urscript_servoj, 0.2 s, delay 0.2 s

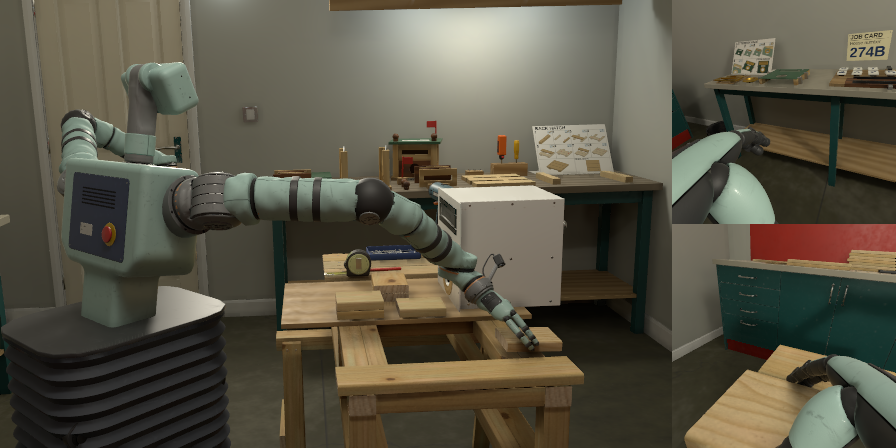R joints 80 75 -112 62 -140 76 -26, 514 -691 820, 45 -45 -77, -71 -71 0, 81, tips 13 -5 104, 17 93 102, 3 93 103. L joints -39 128 24 96 -130 132 -21, 332 579 981, -1 62 -79, 100 1 0, 81, tips 13 31 89, 17 -110 90, 3 -111 91. Torso joints 198. Base. Camera -740 -1316 1337, 72 66 -20, 67 -74 -3
servoj([1.3975, 1.3075, -1.9628, 1.0777, -2.4453, 1.3306, -0.4514]) # right
rq_move(0) # right
set_thumb([0.013, -0.005, 0.104]) # right
set_index([0.017, 0.093, 0.102]) # right
set_middle([0.003, 0.093, 0.103]) # right
servoj([-0.6800, 2.2388, 0.4266, 1.6770, -2.2743, 2.3062, -0.3687]) # left
rq_move(0) # left
set_thumb([0.013, 0.031, 0.089]) # left
set_index([0.017, -0.110, 0.090]) # left
set_middle([0.003, -0.111, 0.091]) # left
set_torso([0.198])
set_base([0.000, 0.000, 0.0000])

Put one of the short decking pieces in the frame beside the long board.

servoj([1.3496, 1.2664, -1.9513, 1.0277, -2.4352, 1.3010, -0.4198]) # right
rq_move(34) # right
set_thumb([0.014, 0.033, 0.104]) # right
set_index([0.016, 0.069, 0.106]) # right
set_middle([0.004, 0.077, 0.105]) # right
servoj([-0.6789, 2.2378, 0.4259, 1.6778, -2.2753, 2.3066, -0.3686]) # left
set_base([0.000, 0.000, -0.0001])
